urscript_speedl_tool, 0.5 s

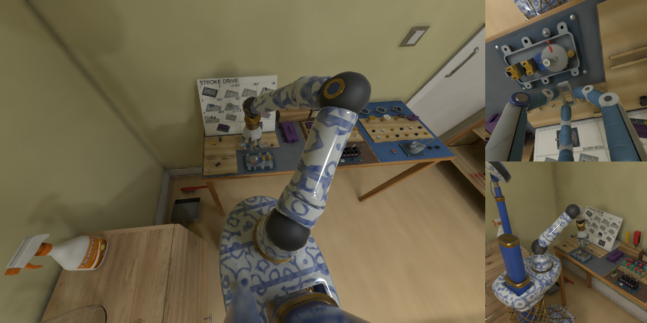R 49 657 521, 4 100 6, -74 -1 67, 26, tips 0 -20 146, 17 10 146, -19 11 146. Base. Head -14 57. Camera 728, 0 84 54, 100 0 0

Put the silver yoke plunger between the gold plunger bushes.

speedl(in_tool([0.035, -0.091, 0.024, 0.02, 0.01, 0.00]), a=5)
rq_move(235)
set_thumb([0.000, 0.000, 0.000])
set_index([0.000, 0.000, 0.000])
set_middle([0.000, 0.000, 0.000])
set_base([0.000, 0.000, 0.000])
set_head([0.00, 0.00])
